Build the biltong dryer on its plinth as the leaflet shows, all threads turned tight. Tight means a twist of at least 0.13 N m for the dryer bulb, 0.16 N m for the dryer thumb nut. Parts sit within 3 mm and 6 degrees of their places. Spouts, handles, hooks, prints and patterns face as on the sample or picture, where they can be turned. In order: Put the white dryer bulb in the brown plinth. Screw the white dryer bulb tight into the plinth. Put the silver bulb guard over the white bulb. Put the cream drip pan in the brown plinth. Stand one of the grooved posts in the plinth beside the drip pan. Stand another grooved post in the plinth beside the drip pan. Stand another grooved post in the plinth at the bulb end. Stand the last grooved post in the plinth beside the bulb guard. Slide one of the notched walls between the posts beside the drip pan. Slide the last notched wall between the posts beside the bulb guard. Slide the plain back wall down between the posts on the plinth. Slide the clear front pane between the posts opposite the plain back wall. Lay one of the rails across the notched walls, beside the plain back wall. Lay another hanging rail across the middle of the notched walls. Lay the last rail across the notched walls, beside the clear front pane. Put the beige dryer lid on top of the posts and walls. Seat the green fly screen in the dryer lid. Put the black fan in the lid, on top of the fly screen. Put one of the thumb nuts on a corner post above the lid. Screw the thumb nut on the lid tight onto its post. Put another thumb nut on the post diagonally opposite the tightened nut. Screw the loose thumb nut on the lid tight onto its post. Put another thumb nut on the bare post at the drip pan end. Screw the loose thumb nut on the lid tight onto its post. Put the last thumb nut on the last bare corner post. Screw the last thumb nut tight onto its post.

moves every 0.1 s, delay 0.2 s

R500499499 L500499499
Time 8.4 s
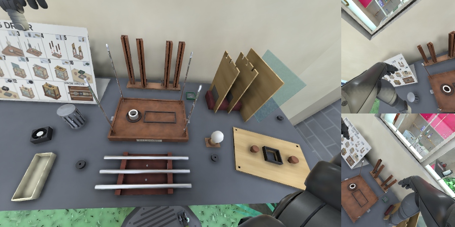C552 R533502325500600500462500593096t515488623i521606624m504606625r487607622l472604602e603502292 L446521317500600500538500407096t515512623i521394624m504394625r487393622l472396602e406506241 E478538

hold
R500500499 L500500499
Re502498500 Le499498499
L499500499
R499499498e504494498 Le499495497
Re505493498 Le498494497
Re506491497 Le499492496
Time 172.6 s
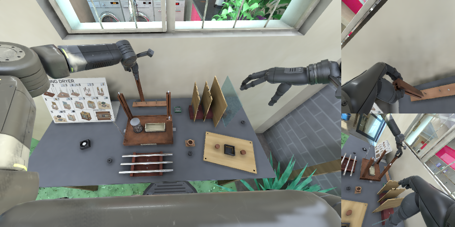C554 R588586334482598511417479551096t515488623i521606624m504606625r487607622l472604602e645552246 L455612394499600504532504405019t515472624i524438626m506437625r490458556l478459551e418544306 E498554

L499496499500502500500
L499492499500504500500
L499488499500506500500
L499482499500509500500
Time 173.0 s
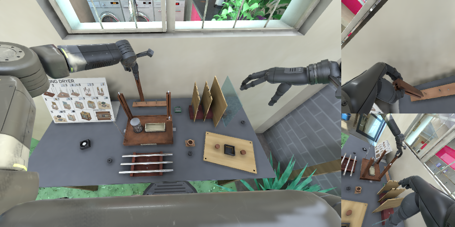C554 R588586334482598511417479551096t515488623i521606624m504606625r487607622l472604602e645552246 L455611394499600504531504405019t515472624i524438626m506437625r490458556l478459551e418544306 E498554

L499477499500513500500
L499473499500516500500
L499471499500516499500
L499469499500517499500e492488494
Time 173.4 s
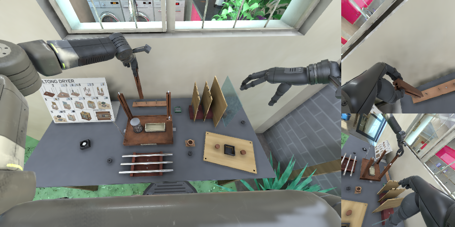C554 R588586334482598511417479551096t515488623i521606624m504606625r487607622l472604602e645552246 L455604394499600504517504402019t515472624i524438626m506437625r490458556l478459551e414541304 E498554

L499468499500518500500e493490494
L499469499500518500500t503488497i498508498r500499500e494494495
L498470499500518500500
L498470498500518500500
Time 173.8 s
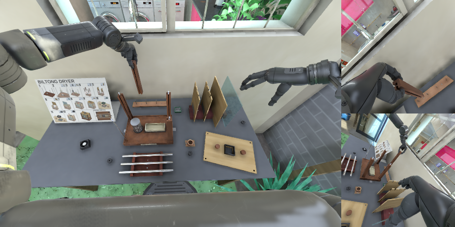C554 R588586334482598511417479551096t515488623i521606624m504606625r487607622l472604602e645552246 L455592395500600504492504400019t515472624i524438626m506437625r490458556l478459551e411537301 E498554

L498472496500518500500
L498472495500518500500
L497474493500518500500
L497477490500518500500
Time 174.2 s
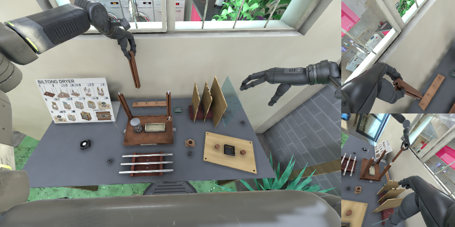C554 R588586334482598511417479551096t515488623i521606624m504606625r487607622l472604602e645552246 L455580394501600504465504406019t516472624i523438626m506437625r490457556l478459551e409536300 E498554

L496479488500518500500
L496481486500518500500
L496483484499518500500t500487497m500504499
L495485482499518500500
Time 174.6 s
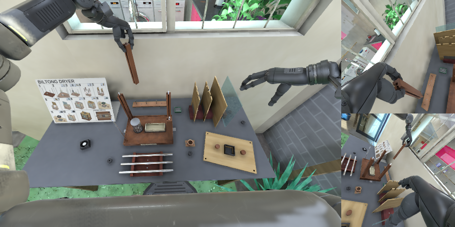C554 R588586334482598511417479551096t515488623i521606624m504606625r487607622l472604602e645552246 L454569390502600503441504419019t516472624i523438626m506437625r490457556l478459551e409536300 E498554

L495487481500518500500e496496496
L495489478500518500500
L494490475499518500500
L493493473499517500500
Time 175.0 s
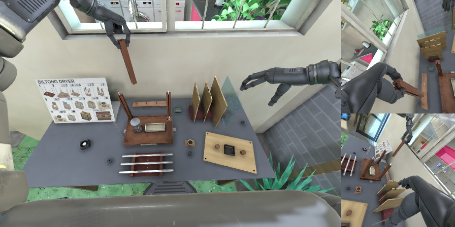C554 R588586334482598511417479551096t515488623i521606624m504606625r487607622l472604602e645552246 L453563383503600502421503438019t515472624i523438626m506437625r490457556l478459551e407535299 E498554

L493495472500517500500
L493496471500518500500
L493496470499518500500
L493496470499517500500
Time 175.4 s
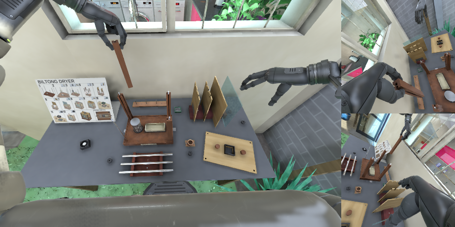C554 R588586334482598511417479551096t515488623i521606624m504606625r487607622l472604602e645552246 L451560372503600501408503462019t515472624i523438626m506437625r490457556l478459551e403536296 E498554

L493496470499517500500e490500492
L494496469499518500500e491499492
L493496470500518500500e491501492
L493497470500518500500e492502494
